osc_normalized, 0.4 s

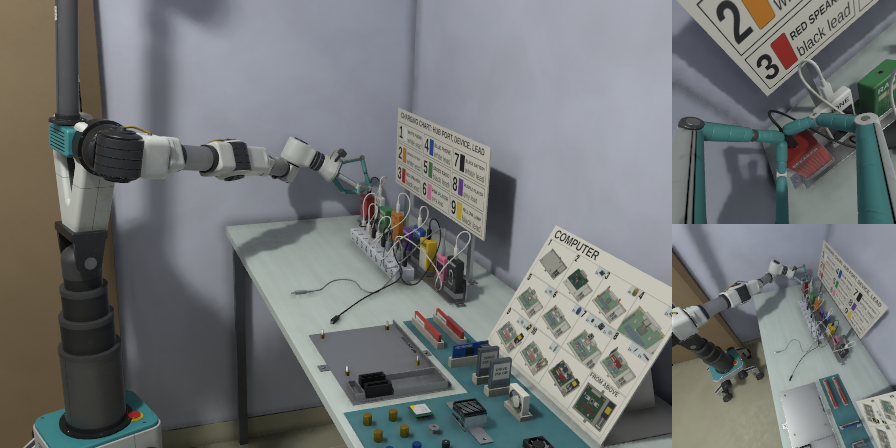R 956 -35 114, 79 -40 -47, -57 -17 -81, 5, tips 0 -6 167, 13 -2 168, -8 1 166. Base. Camera -624 -1906 796, 58 76 -31, 80 -60 1

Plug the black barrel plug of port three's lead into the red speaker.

[-0.006, 0.011, 0.029, 0.000, 0.000, 0.000, 1.00, 0.000, 0.000, 0.000, 0.000, 0.000, 0.000, 0.000, 0.000, 0.000, 0.000, 0.000, 0.000]
